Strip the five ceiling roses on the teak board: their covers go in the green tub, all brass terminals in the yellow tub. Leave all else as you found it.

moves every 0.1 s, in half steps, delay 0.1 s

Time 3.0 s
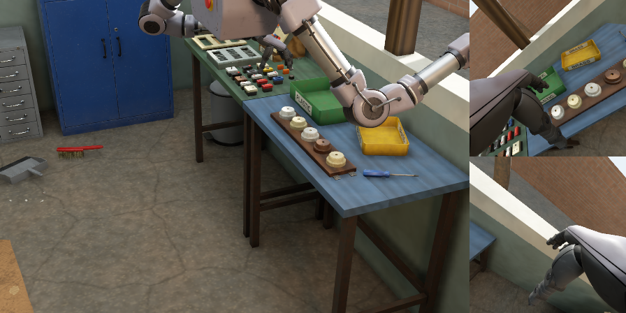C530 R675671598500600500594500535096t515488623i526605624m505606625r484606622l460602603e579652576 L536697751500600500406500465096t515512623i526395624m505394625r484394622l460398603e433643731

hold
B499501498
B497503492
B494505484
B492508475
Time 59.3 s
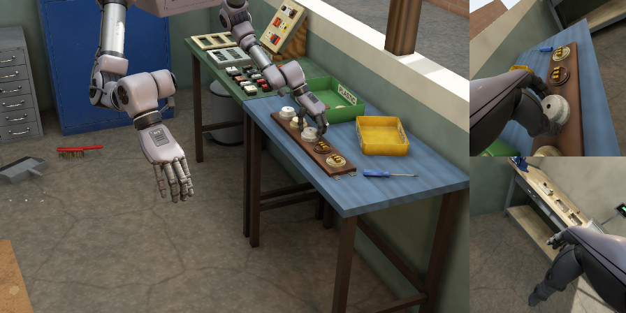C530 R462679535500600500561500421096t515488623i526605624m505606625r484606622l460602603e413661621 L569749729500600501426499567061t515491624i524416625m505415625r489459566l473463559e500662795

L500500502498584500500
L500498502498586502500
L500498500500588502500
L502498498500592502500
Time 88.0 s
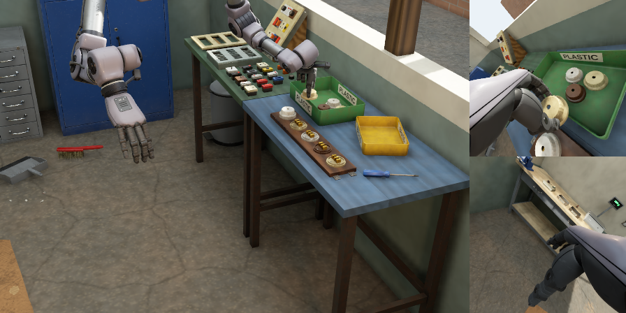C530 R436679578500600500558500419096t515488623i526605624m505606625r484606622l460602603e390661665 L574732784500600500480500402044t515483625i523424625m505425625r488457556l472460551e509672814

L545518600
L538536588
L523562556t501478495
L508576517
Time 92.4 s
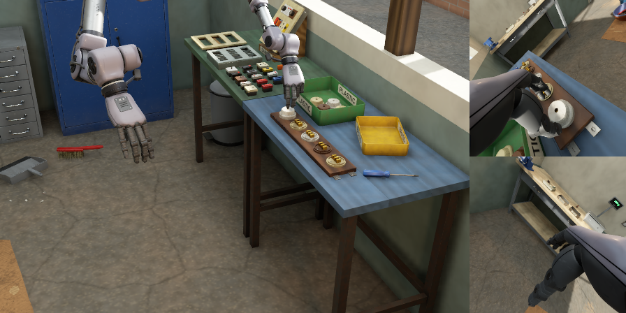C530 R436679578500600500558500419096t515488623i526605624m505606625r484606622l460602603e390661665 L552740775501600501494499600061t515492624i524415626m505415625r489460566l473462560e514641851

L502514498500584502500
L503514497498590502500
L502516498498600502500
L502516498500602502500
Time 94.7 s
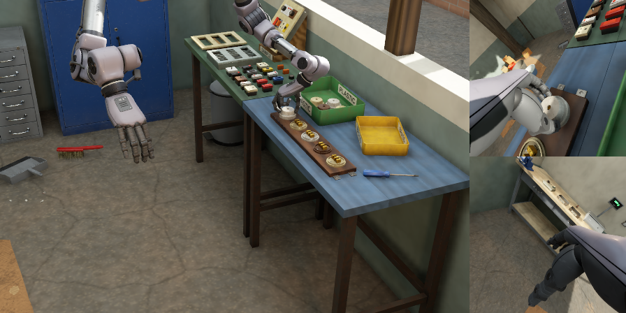C530 R436679578500600500558500419096t515488623i526605624m505606625r484606622l460602603e390661665 L552749774500600500597500476049t515487625i523424626m505422625r489460566l473462560e518670810

Lt501485498i500506499m500507498r500500499l500500499
Lt502471494i499512497m500513496r500500497l500500497
L502500500500490500500t503465491i499517496m500517495
L500502502500448500500i499518496m500514496r500500497l500500498
L500500502500408500500t504465490i498520495m500516495r500500497l500500498
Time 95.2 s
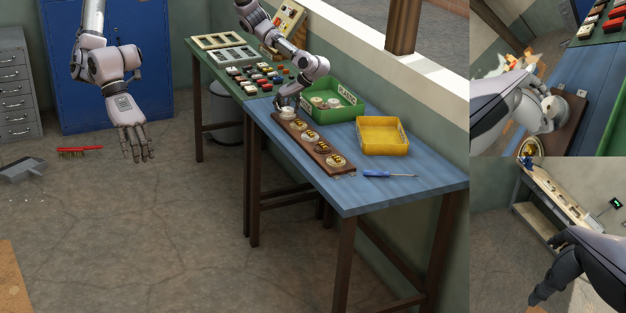C530 R436679578500600500558500419096t515488623i526605624m505606625r484606622l460602603e390661665 L552749774500600500599500483043t513483624i523425625m505425625r489460563l473462557e518670811

L500500500500390500500t508465490i498519496l500500498
L500500498500386500500m500517495r500500497l500500498
L500500500500384498500
L498502502498386498500r500499497l500499498
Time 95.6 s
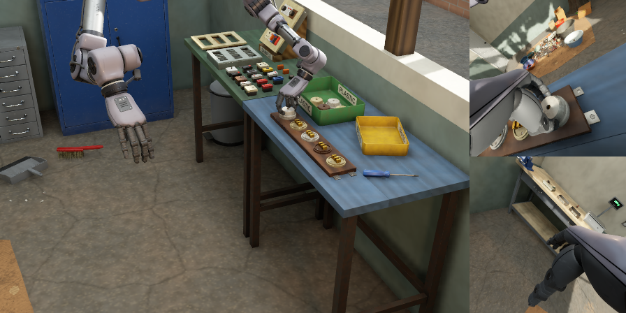C530 R436679578500600500558500419096t515488623i526605624m505606625r484606622l460602603e390661665 L552749774500600501581499559043t514483624i523425625m505426625r489460559l473462554e523659828

L499502504498388498500
L499502504500390500500
L499504504500402500500r500499499l500499498
L498504502500414498500
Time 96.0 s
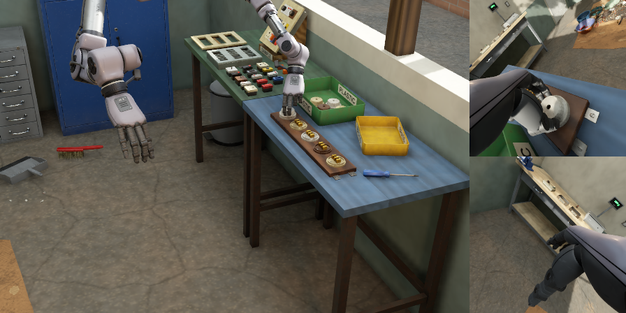C530 R436679578500600500558500419096t515488623i526605624m505606625r484606622l460602603e390661665 L552749774499600501512500599043t515483624i523425625m505426625r488459557l473461553e518649843

L497502503502420498500
L497502503502424498500i498520495r500499499l500499499
L497502503500424498500
L496502501500424498500
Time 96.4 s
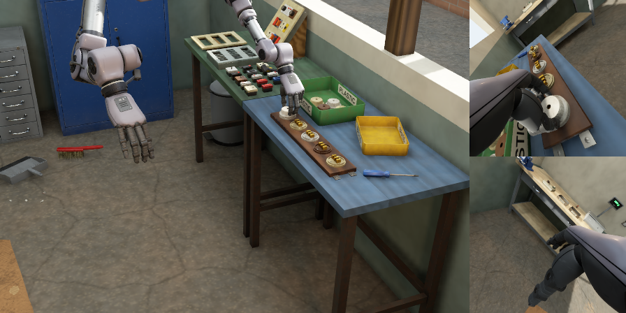C530 R436679578500600500558500419096t515488623i526605624m505606625r484606622l460602603e390661665 L552749774500600500455500589043t515483624i523425625m505426625r488458556l472460551e500653846

L496502501502424500500
L496502501502422500500
L498504500502414500500
L498504500502402500500
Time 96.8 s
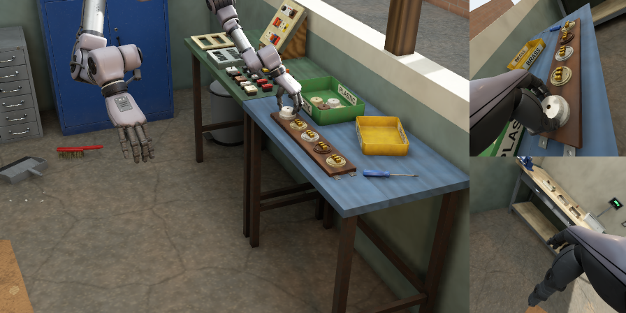C530 R436679578500600500558500419096t515488623i526605624m505606625r484606622l460602603e390661665 L552749774499600500414500550043t515483624i523425625m505426625r488457556l472460550e485660840

L498504500502392500500
L498504500502388500500
L498504498502384500500
L498504498502386500500
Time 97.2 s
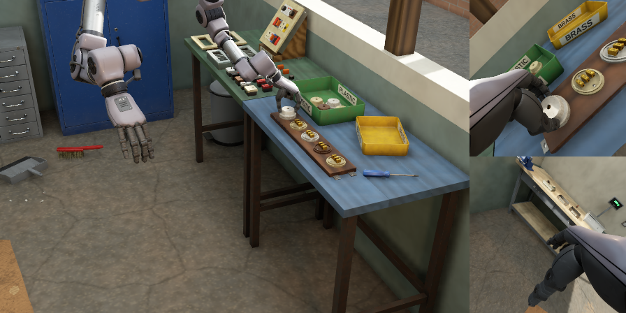C530 R436679578500600500558500419096t515488623i526605624m505606625r484606622l460602603e390661665 L552749774500600500404500473043t515483624i523425625m505426625r488457556l472460550e476669825

L498504498500388502500
L500504498500386502500
L500504498502388502500
L500504498500388502500
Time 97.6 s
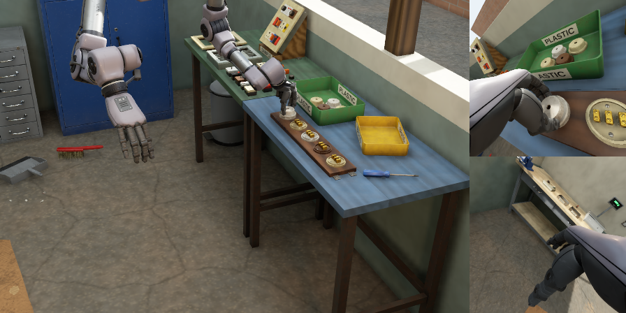C530 R436679578500600500558500419096t515488623i526605624m505606625r484606622l460602603e390661665 L552749774501600499456500410043t515483624i523425625m505426625r488457556l472460550e481677807

L500504498500410502500
L500504500500450502500
L500504500500484502500
hold
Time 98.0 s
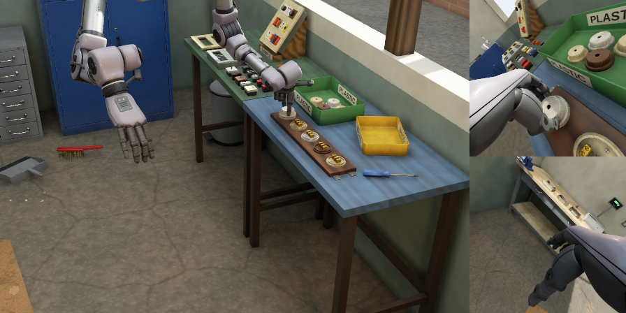C530 R436679578500600500558500419096t515488623i526605624m505606625r484606622l460602603e390661665 L552749774501600500506500400043t514483624i523425625m505426625r488457556l472460550e493679799

hold
L500500500500500500500
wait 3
L500502500t503477495i499513498m500510498
L500504500t501494500i500503500m500502500
L502504500500502500500t500501500i500499500m500499500
hold
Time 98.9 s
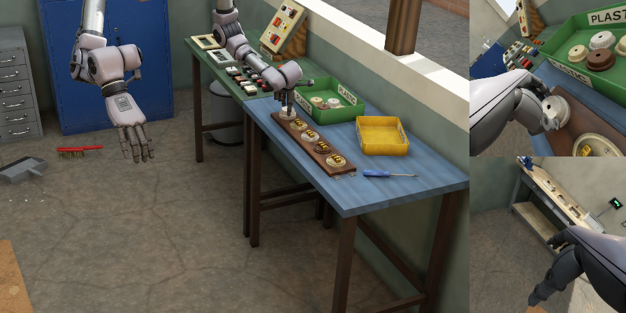C530 R436679578500600500558500419096t515488623i526605624m505606625r484606622l460602603e390661665 L552749774500600500506500400045t515485625i523424626m505425625r488457556l472460550e493679798

L500502498i500499500m500499500
L500500498500510500500t500500499i500499500m500499500
L500500500500548500500t500503500i500497500m500496501
L500500500498588500500t500507500i501493500m500492500r500501504l500501503
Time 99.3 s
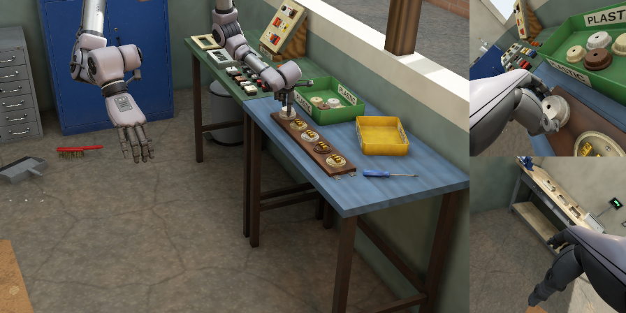C530 R436679578500600500558500419096t515488623i526605624m505606625r484606622l460602603e390661665 L552749774500600500498500400048t515486624i523422626m505423625r488457556l472460550e492679799

L498500500498606500500i501492500m500489500r500502506l501502505
L500502500500614500500t500503500i500495500r500502507l501502506
L500500500500612498500i500499500m500498500r500501505l500501505
L500500500500610498500t500499500i500501500m500502500r500500504l500501504
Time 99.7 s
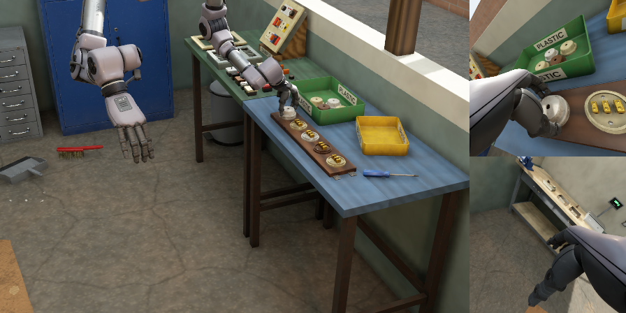C530 R436679578500600500558500419096t515488623i526605624m505606625r484606622l460602603e390661665 L552749774499600501428500431063t515492624i524415626m505413625r489460562l473462556e479676809

L500500502498612498500m500503500
L500500502498614500500r500500502l500500501
L500498502498614500500
L500498500498610500500
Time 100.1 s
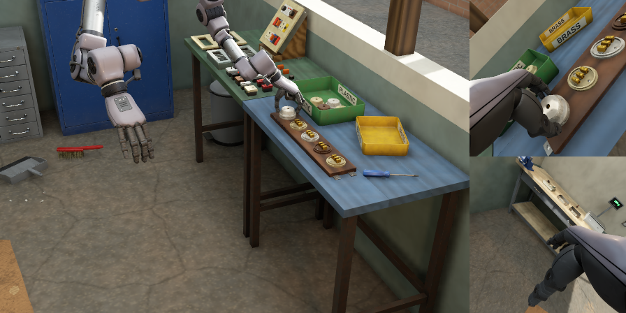C530 R436679578500600500558500419096t515488623i526605624m505606625r484606622l460602603e390661665 L552749774500600501402499518061t515491624i524415626m505415625r489460566l473462559e478665832

L500498500496596501500
L500498500496584501500
L502498500498578500500
L502500500500576500500
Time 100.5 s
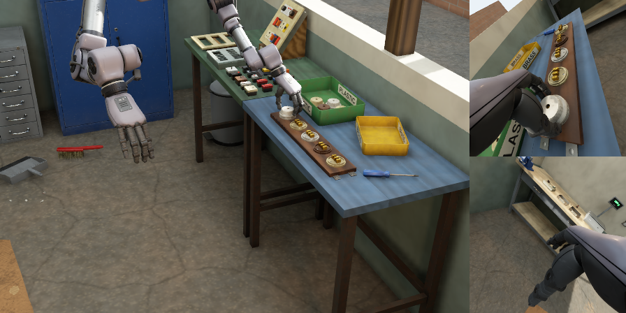C530 R436679578500600500558500419096t515488623i526605624m505606625r484606622l460602603e390661665 L552749774500600501433500575061t515491624i524415626m505415625r489460566l473462559e489657842

L502500502500574500500
L500500500498576502500
L500500500500578502500
L502498498500580502500
